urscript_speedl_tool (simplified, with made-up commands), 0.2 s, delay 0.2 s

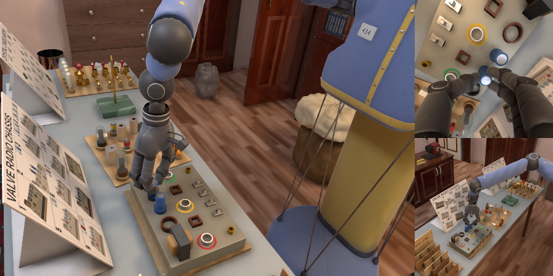R -90 549 615, -2 100 -3, -53 -4 -85, 12, tips 0 -17 176, 15 15 177, -15 18 178. Base. Camera 651, 4 55 83, 100 -8 0

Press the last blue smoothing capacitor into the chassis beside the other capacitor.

speedl(in_tool([0.000, 0.000, 0.000, 0.00, 0.00, 0.00]), a=5)
rq_move(220)
set_thumb([0.000, -0.016, 0.002])
set_index([0.000, 0.017, 0.001])
set_middle([0.000, 0.018, 0.001])
set_base([0.000, 0.000, 0.00])
